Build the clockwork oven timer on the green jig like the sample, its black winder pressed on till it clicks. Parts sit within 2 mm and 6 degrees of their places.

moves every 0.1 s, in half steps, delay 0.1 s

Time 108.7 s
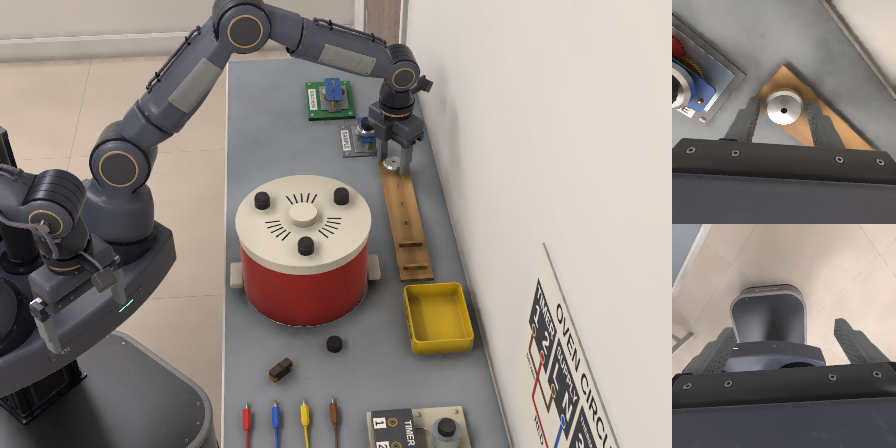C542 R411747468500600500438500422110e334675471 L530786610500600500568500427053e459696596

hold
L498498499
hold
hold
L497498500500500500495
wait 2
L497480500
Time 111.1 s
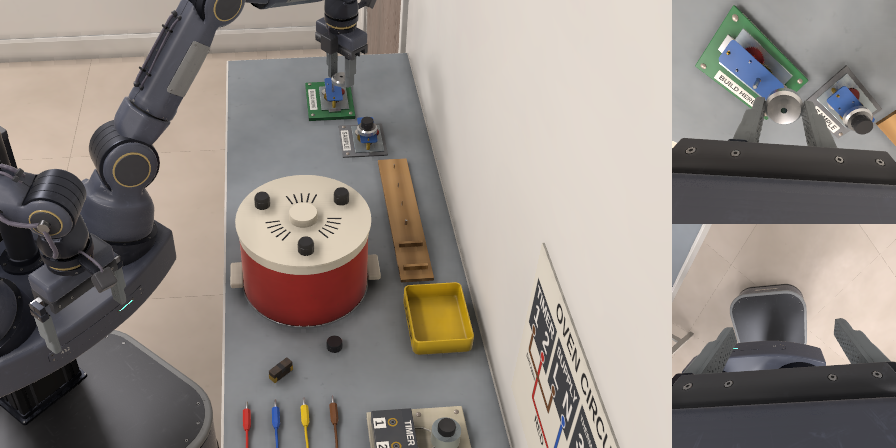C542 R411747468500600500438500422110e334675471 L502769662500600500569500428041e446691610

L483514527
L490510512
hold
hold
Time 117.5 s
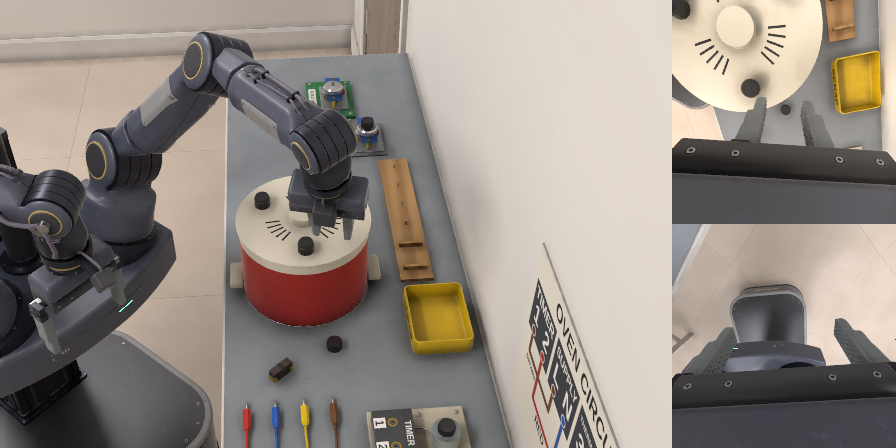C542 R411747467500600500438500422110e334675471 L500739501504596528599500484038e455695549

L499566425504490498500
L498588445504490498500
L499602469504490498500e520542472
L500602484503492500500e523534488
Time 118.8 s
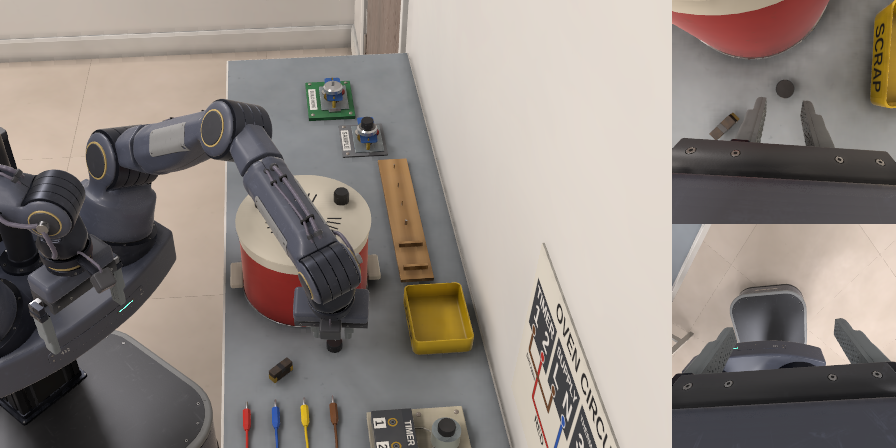C542 R411747467500600500438500422110e334675471 L501776488501594534600500496038e461710536

hold
hold
L499500504
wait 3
L501516506
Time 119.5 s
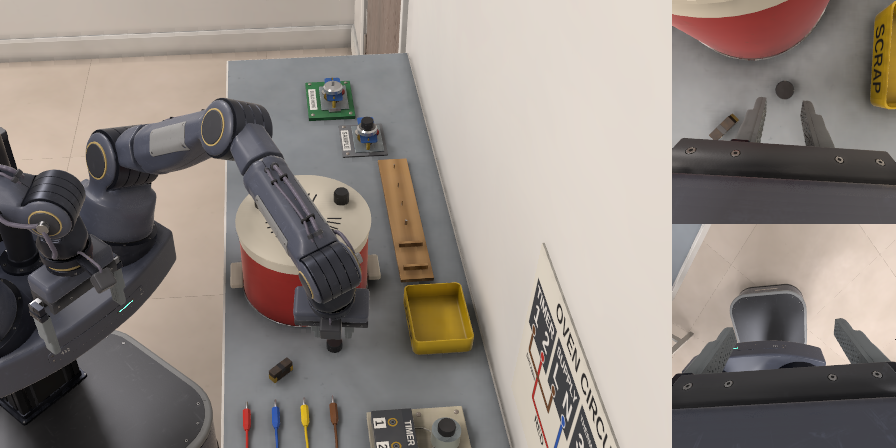C542 R411747467500600500438500422110e334675471 L501776489501594534600500496038e462710536

L501534511
L500546516
L499546517
L500538516
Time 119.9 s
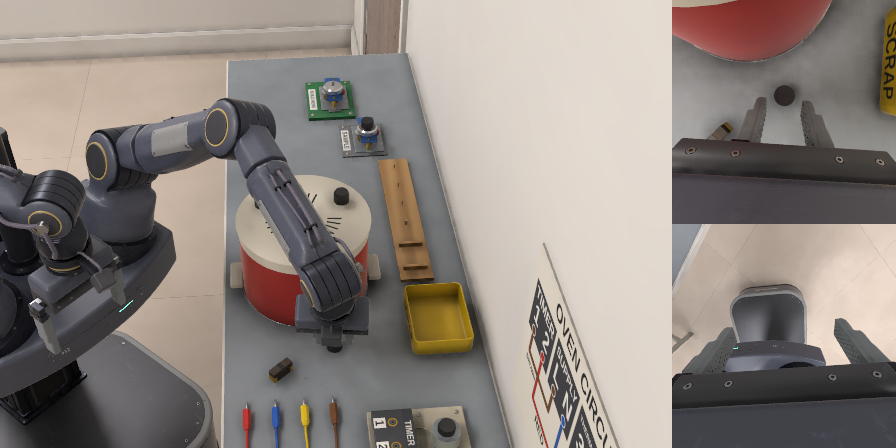C542 R411747467500600500438500422110e334675471 L501784491501594535600500496038e463711538

L500526513
L499514507
hold
hold
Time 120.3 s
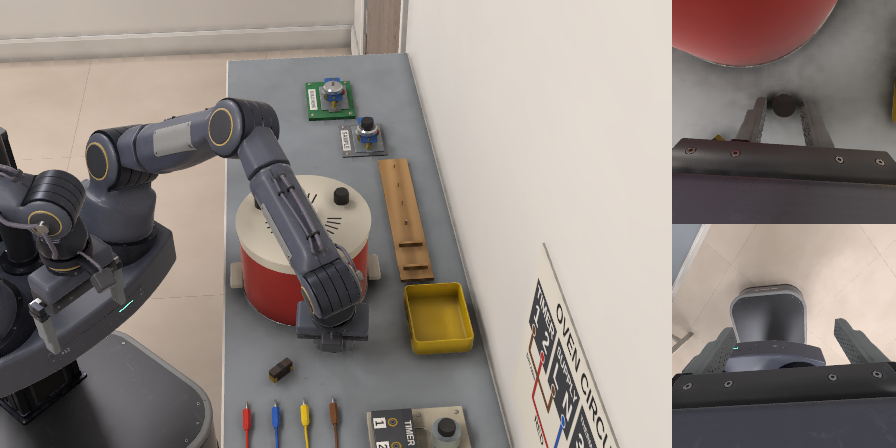C542 R411747467500600500438500422110e334675471 L501788493501594535600500496038e464711539

L499498502498500499479
hold
hold
hold
hold
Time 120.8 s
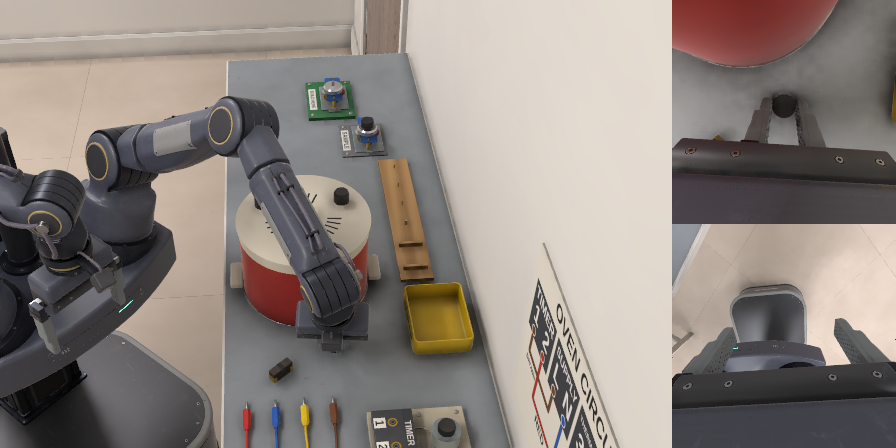C542 R411747467500600500438500422110e334675471 L501788493502594534600500496025e464711539

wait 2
Le485494483
Le473486473
Le460480463
L497498500500500500500e464484466
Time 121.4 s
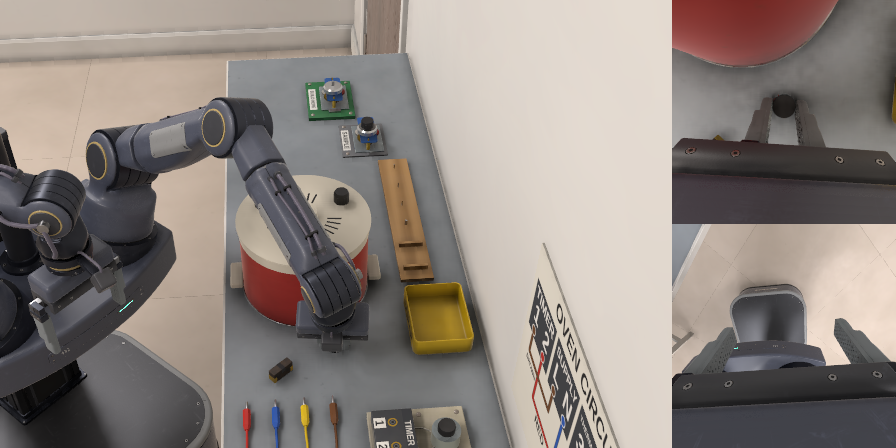C542 R411747467500600500438500422110e334675471 L501788493502594534600500496025e459708535

Le468490469
Le468494469
Le467496468
Le468498467
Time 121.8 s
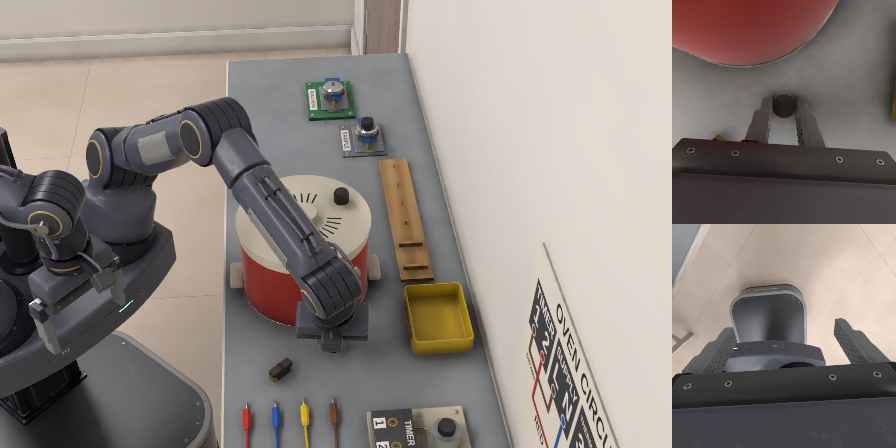C542 R411748467500600500438500422110e334675471 L501788493501594534600500496025e452706529

Le469500468
Le468504467
Le468508467
L499494502e473508470
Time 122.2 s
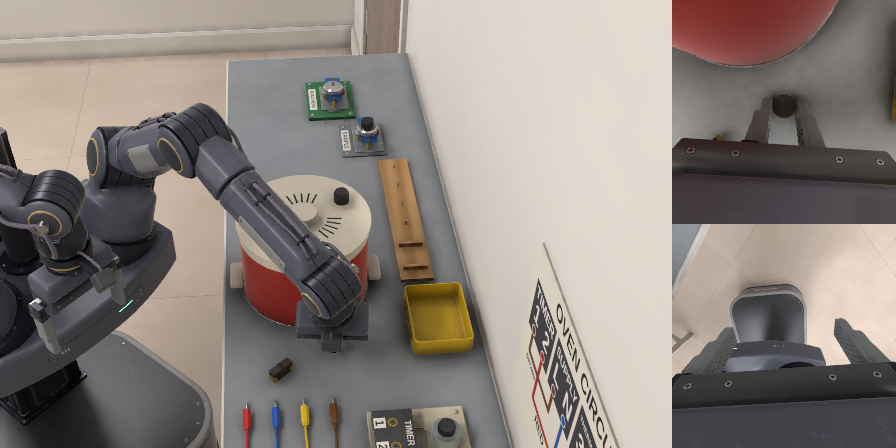C542 R411748467500600500438500422110e334675471 L501788493502594534600500496025e447706525

L500476500e483500486
L499452502
L500428503
L499408504
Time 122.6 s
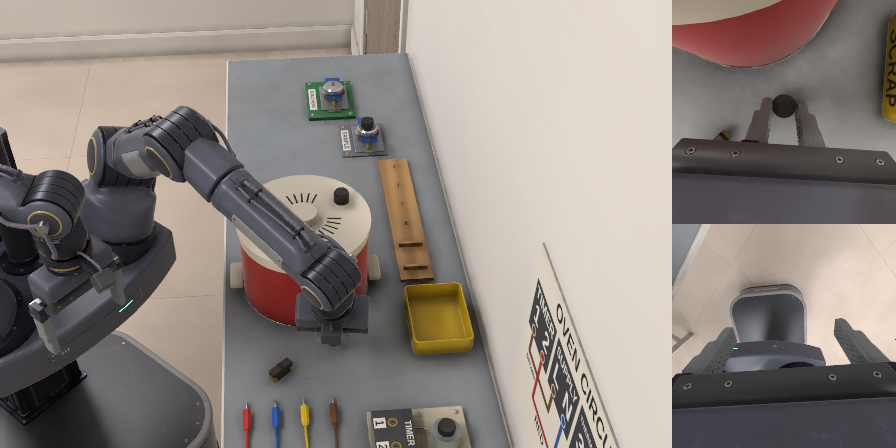C542 R411747467500600500438500422110e334675471 L501779493502594534600500496025e442704522

L499396504
L499386504
L499382507
L498382512
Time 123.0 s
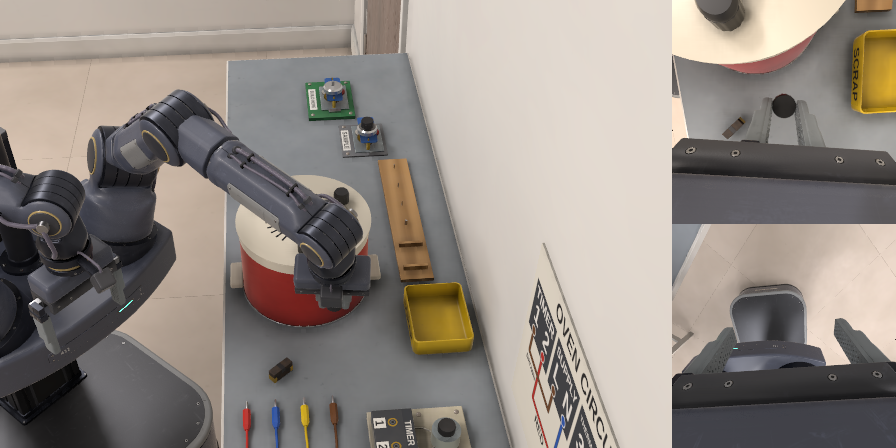C542 R411747467500600500438500422110e334675471 L501756493502594534600499496025e442700526

L497396516
L498404524e506502502
L500416548e493484512
L498430576
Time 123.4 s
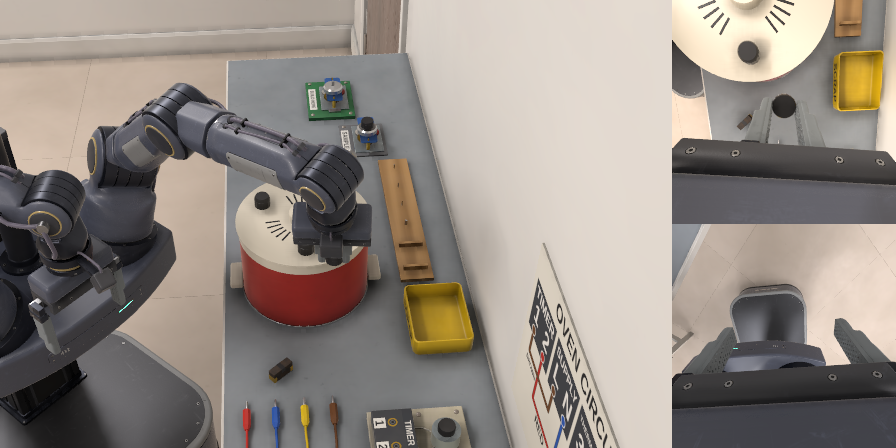C542 R411748467500600500438500422110e334675471 L501736499502594534600500496025e442698528

L497452600
L497474613
L496490617
L497496618
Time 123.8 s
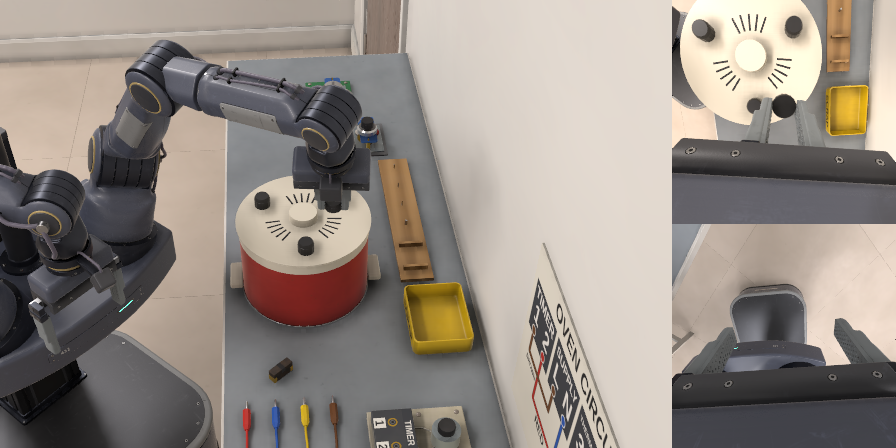C542 R411747467500600500438500422110e334675471 L501729521502594534600500496025e434685543

L499498620
L499498620
L497500616
L497500616
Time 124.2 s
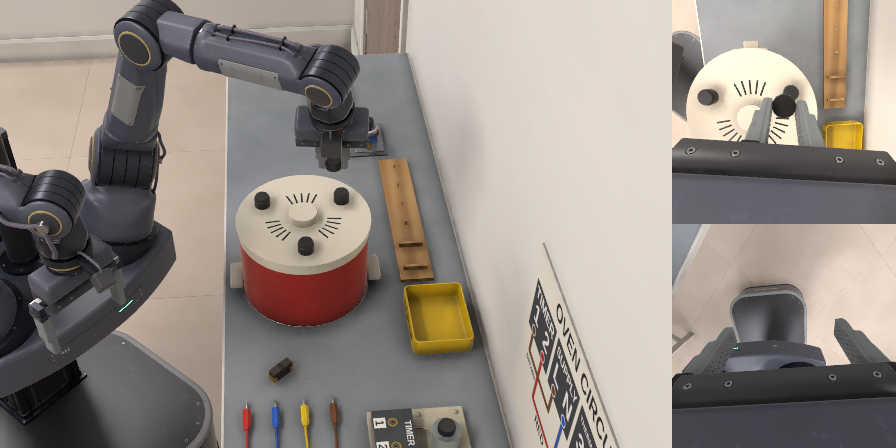C542 R411747467500600500438500422110e334675471 L500730545502594534600500496025e429677560

L497502616
L497506616
L497518616
L498528611
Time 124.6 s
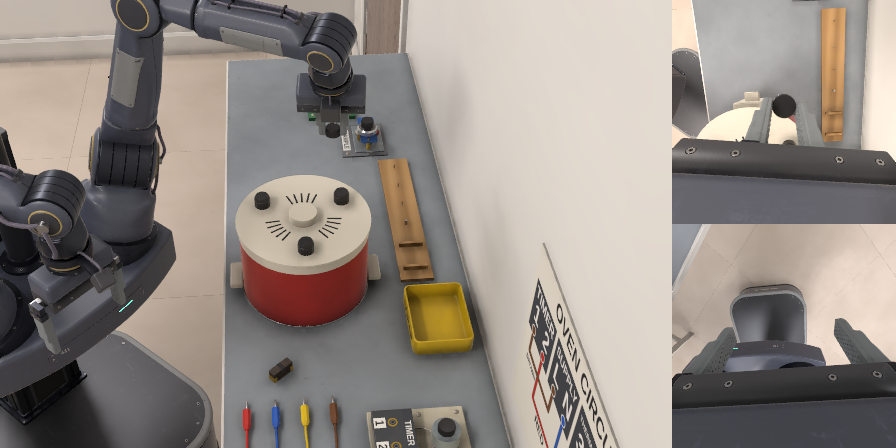C542 R411747467500600500438500422110e334675471 L500732569502594534600500496025e425674577

L498536611
L496538607
L496540610
L496540610
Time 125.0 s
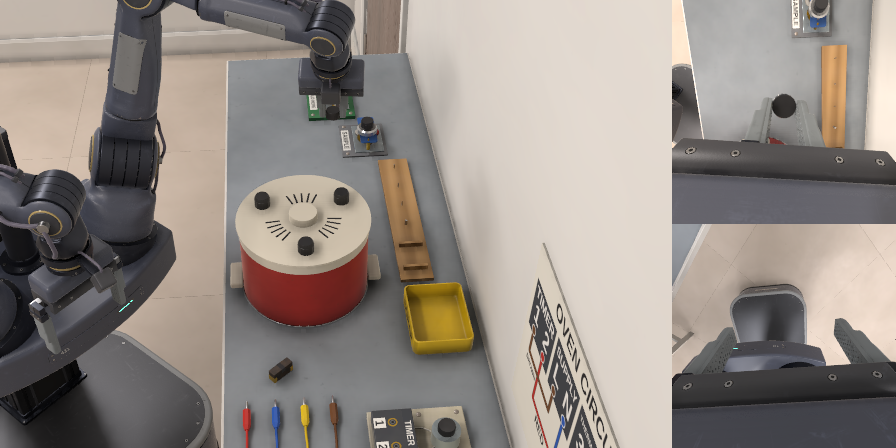C542 R411747467500600500438500422110e334675471 L499739589501594534600500496025e424674588

L496540610
L497538606
L498538608
L498540611
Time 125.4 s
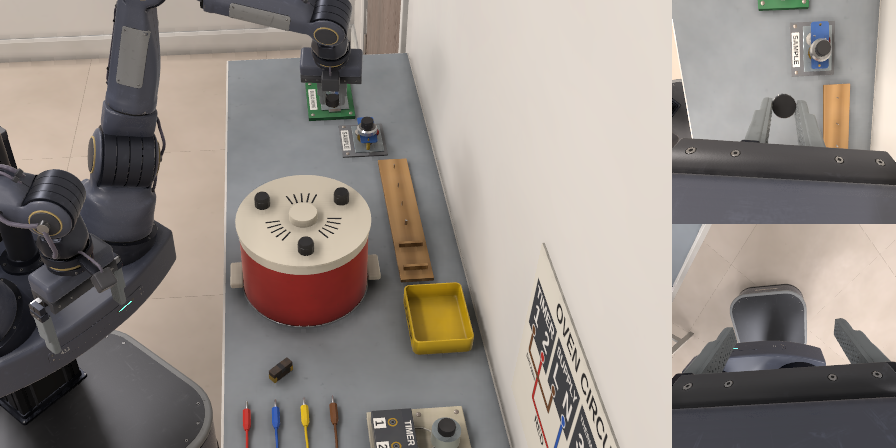C542 R411747467500600500438500422110e334675471 L499748612501594534600500496025e422676597

L498538608
L498538608
L498538608
L499540607
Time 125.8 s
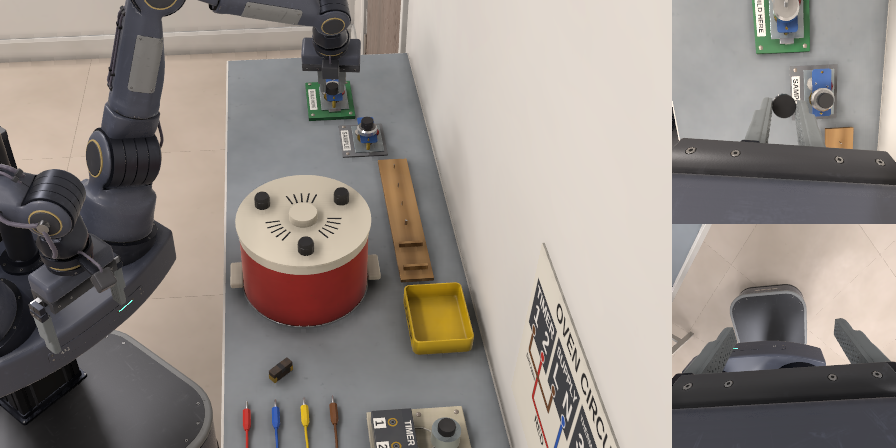C542 R411747467500600500438500422110e334675471 L498756635501594534600500496025e426676592

L498540608
L499538604
L499536594
L499534581
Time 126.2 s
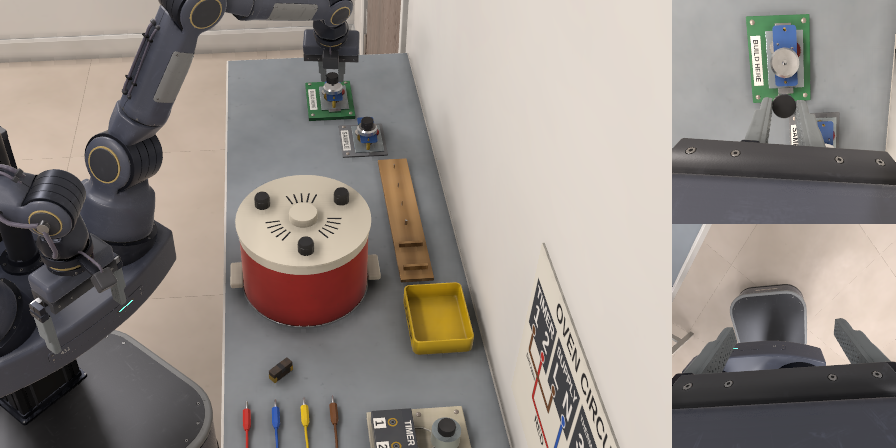C542 R411747467500600500438500422110e334675471 L498765658501594534600500496025e441681588

L498530557
L497526536
L499516517
hold
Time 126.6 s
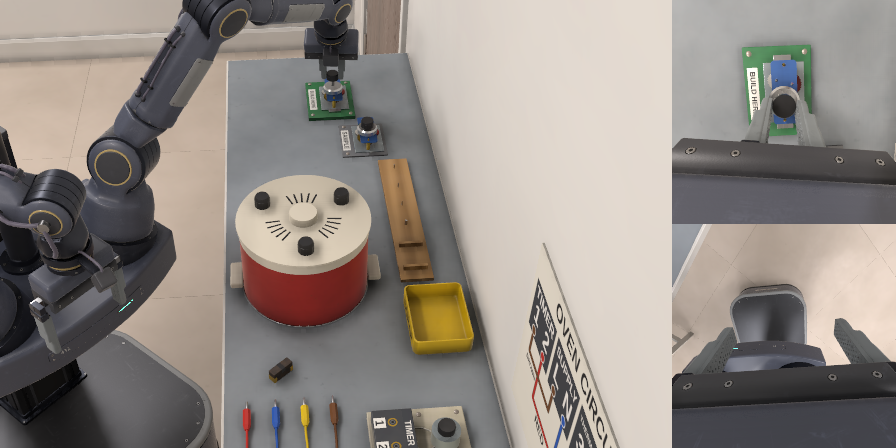C542 R411747468500600500438500422110e334675471 L498771669501594534600500496025e451688593

L497498500498498499500
hold
hold
hold
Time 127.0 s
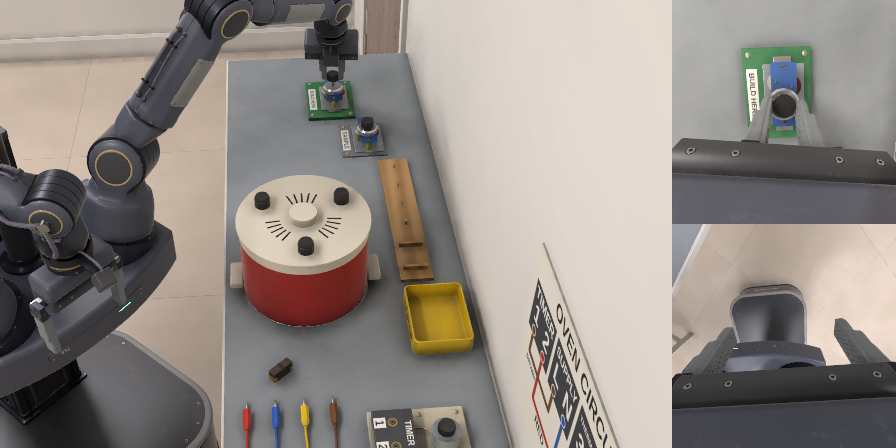C542 R411747468500600500438500422110e334675471 L498771669502594534600500497025e451688593

hold
hold
L497498497
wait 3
L498500499
L498504499
L498506499
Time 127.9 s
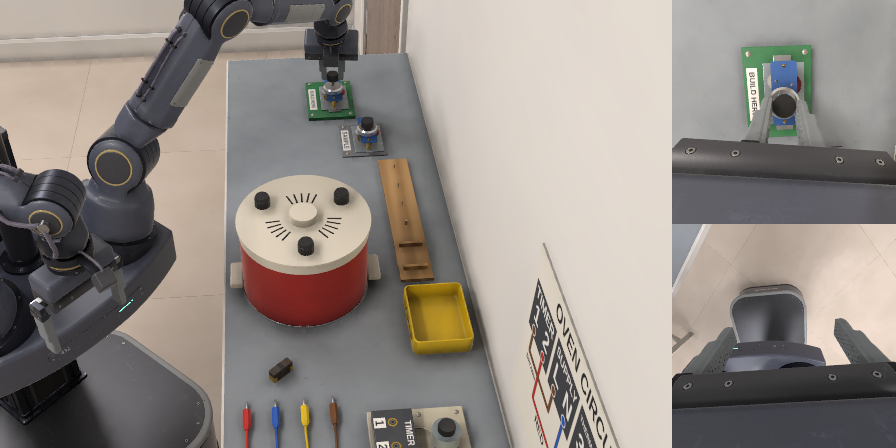C542 R411747468500600500438500422110e334675471 L498772668502594534600500497025e451688593

L497506500
L497506500
L497506500
L497506500
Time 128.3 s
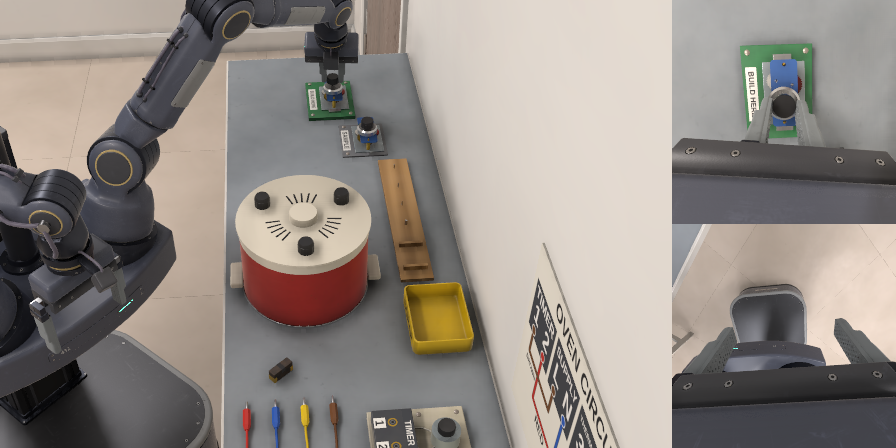C542 R411747468500600500438500422110e334675471 L498774668501594534600500497025e451688593

L497506500
L498508499
L498508499
L497512500
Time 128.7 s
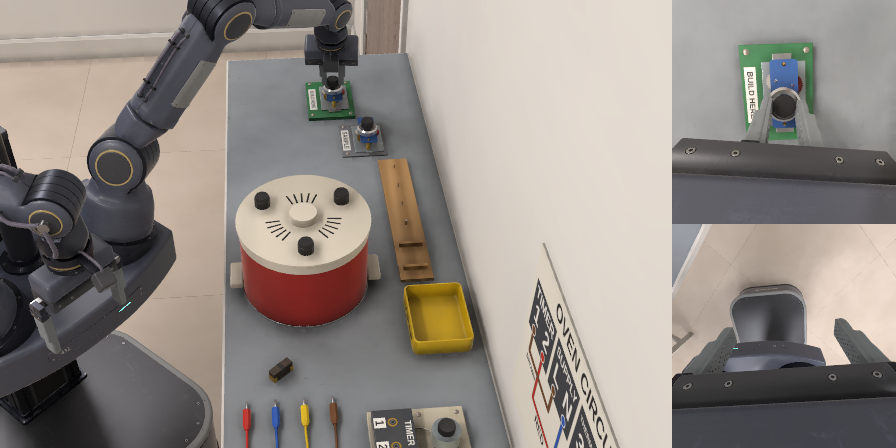C542 R411747467500600500438500422110e334675471 L498775668502594534600499497025e452689593

L497516500500500500500
L497520500
L498524499
L498524499
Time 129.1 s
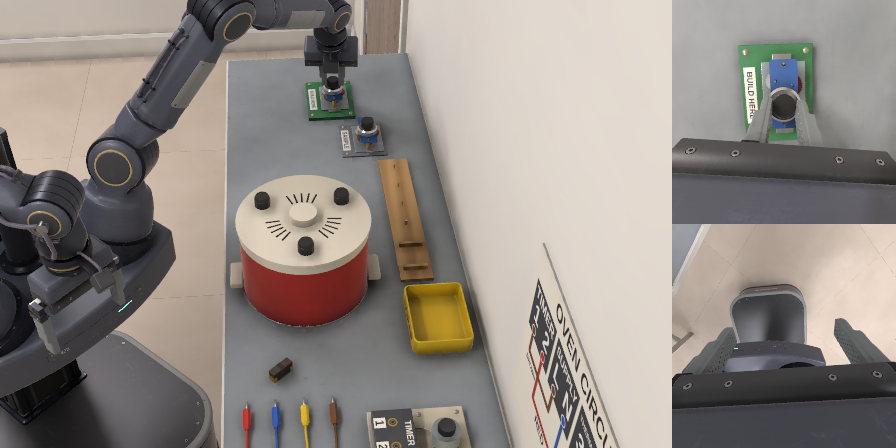C542 R411748467500600500438500422110e334675471 L498775669502594535600499497025e452689592

hold
hold
hold
L496514499
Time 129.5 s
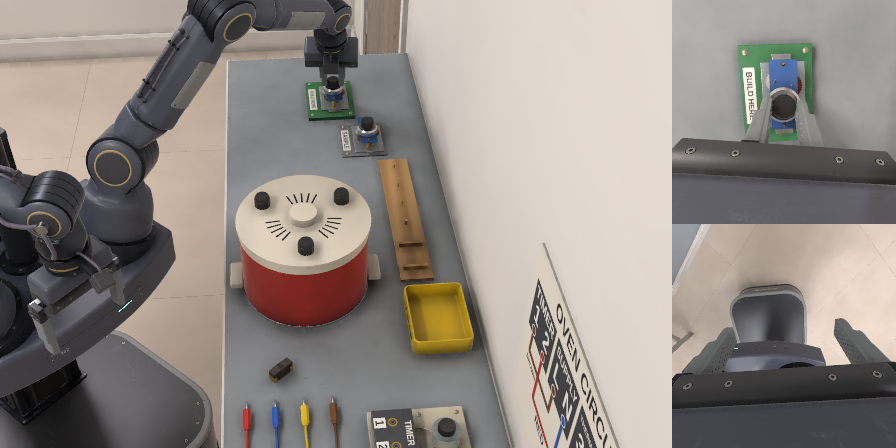C542 R411748467500600500438500422110e334675471 L498775669502593535600499497025e452689592

L496506499
L497500500
L497494500
L496492499
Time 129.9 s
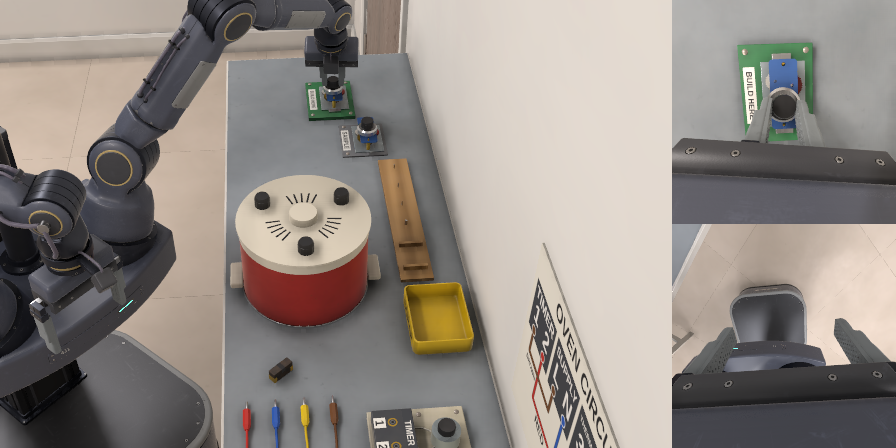C542 R411748468500600500438500422110e334675471 L498775669502594534600499497025e452689593

L497490500
hold
hold
hold
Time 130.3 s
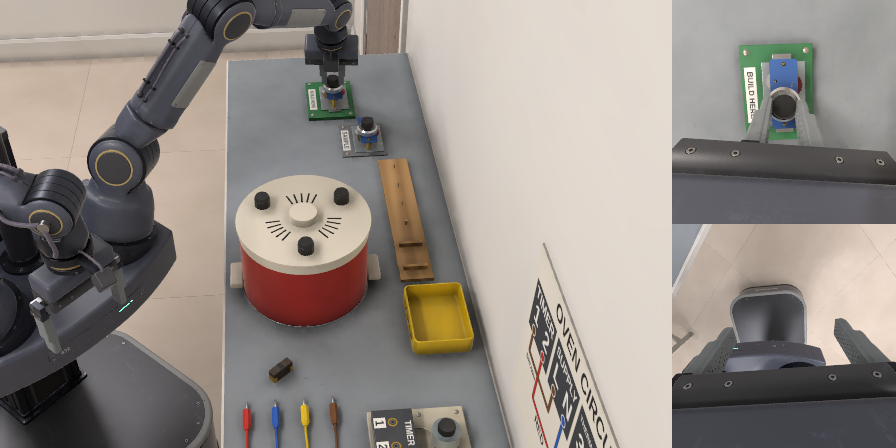C542 R411747468500600500438500422110e334675471 L498774669502594534600499497025e452688593

L498500499
L498502499
L497502500
L497500500500500500511
hold
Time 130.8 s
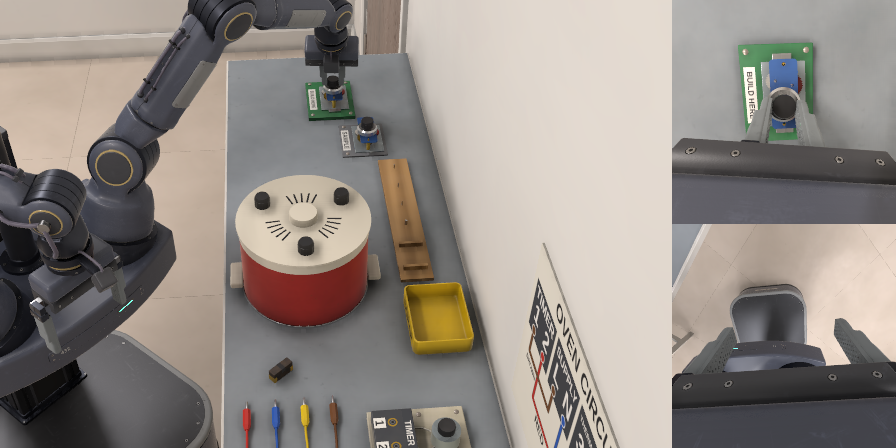C542 R411747468500600500438500422110e334675471 L498775669501594534600500497025e452689593

hold
hold
hold
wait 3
L497482500
